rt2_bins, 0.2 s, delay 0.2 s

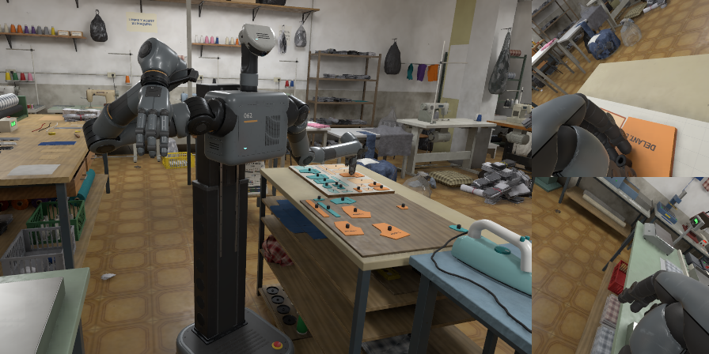R 331 -491 399, 0 0 -100, 82 -57 0, 96, tips 17 -13 122, 29 106 123, 6 107 125, -18 107 121. L -60 847 37, 3 3 -100, 51 -86 -1, 13, tips 17 -32 124, 25 -63 125, 6 -61 124, -14 -43 57. Base. Camera 1131 -904 583, -70 65 -28, 67 74 4

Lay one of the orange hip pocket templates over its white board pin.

0 128 128 128 128 128 128 0 128 128 128 128 128 128 128 128 128 128 128 128 140 122 141 128 128 128 180 128 126 128 128 128 128 128 128 128 128 129 131 128 128 128
